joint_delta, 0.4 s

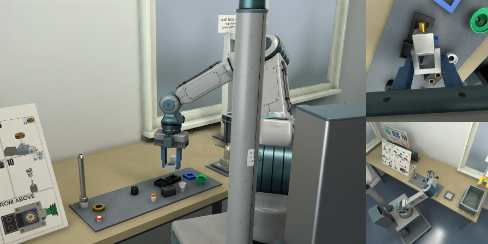R joints 32 50 65 111 -55 57 -87, 520 114 82, 0 1 -100, -57 -82 0, 40. Torso joints 498. Base. Camera -665 463 610, 91 -30 -29, -31 -95 1

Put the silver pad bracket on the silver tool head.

R533444434470585477774490 B500500500
